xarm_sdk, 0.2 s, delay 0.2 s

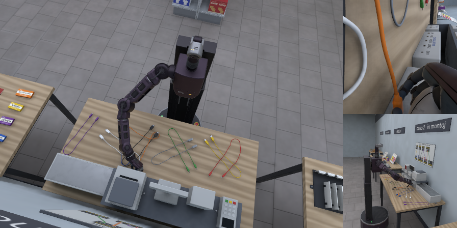R 621 -197 823, 70 0 -71, 0 100 0, 3, tips 13 27 91, 17 47 93, 5 38 53, -8 36 46, -18 36 42. Base. Camera 805 -4 2210, -43 -4 -90, -22 97 6
arm.set_servo_cartesian([620.8, -196.7, 823.2, -180.0, 44.7, 180.0])
arm.set_gripper_position(28)
arm.move_thumb(13.5, 27.1, 91.0)
arm.move_index(16.8, 46.6, 92.7)
arm.move_middle(5.4, 38.1, 52.8)
arm.move_ring(-8.3, 36.5, 46.3)
arm.move_little(-18.4, 35.6, 42.0)
base.move(0.0, 0.0, 0.0)

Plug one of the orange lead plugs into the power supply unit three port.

arm.set_servo_cartesian([624.3, -198.1, 823.6, -179.9, 44.7, 180.0])
arm.set_gripper_position(0)
arm.move_thumb(17.6, 45.1, 80.9)
arm.move_index(19.8, 29.6, 79.6)
arm.move_middle(5.5, 38.0, 52.8)
arm.move_ring(-8.3, 36.5, 47.3)
arm.move_little(-18.8, 35.9, 41.7)
base.move(0.0, 0.1, 0.0)
